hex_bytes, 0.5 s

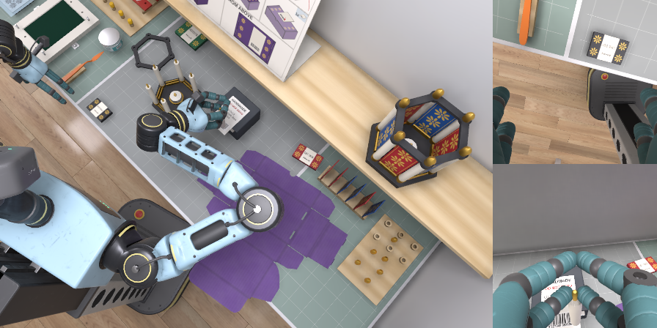R -65 898 422, 68 50 54, 63 -1 -78, 0, tips 19 -5 131, 19 8 131, -19 9 131, -19 -9 131. L -572 964 517, 0 100 0, 87 0 -50, 112, tips 19 66 131, 19 -66 131, -19 -66 131, -19 66 131. Base. Camera 1154, 0 96 28, 100 0 0

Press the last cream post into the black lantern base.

5DB2C28279EF7FF6F3FFF8008008008008008008008008008008008007FF7F6803800800800000800800800800800800800800800800800800800800800
